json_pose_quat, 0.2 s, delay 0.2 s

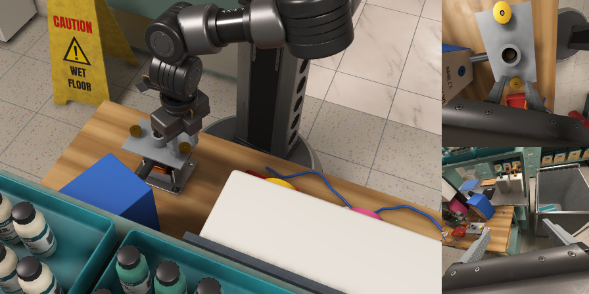R 443 -373 428, 74 34 -58, 42 -91 -1, 110. L 513 111 127, 0 1 -100, -97 24 0, 40. Camera 1029 536 972, -51 -33 -79, -54 84 -1
{"right": {"position": [0.443, -0.373, 0.428], "rotation": [0.101, -0.869, -0.188, -0.446], "gripper": 0.110}, "left": {"position": [0.513, 0.111, 0.127], "rotation": [0.003, -0.615, 0.788, 0.002], "gripper": 0.040}}

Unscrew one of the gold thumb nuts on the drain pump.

{"right": {"position": [0.442, -0.373, 0.428], "rotation": [0.100, -0.870, -0.187, -0.446]}, "left": {"position": [0.513, 0.111, 0.121], "rotation": [0.003, -0.615, 0.788, 0.001], "gripper": 0.012}}
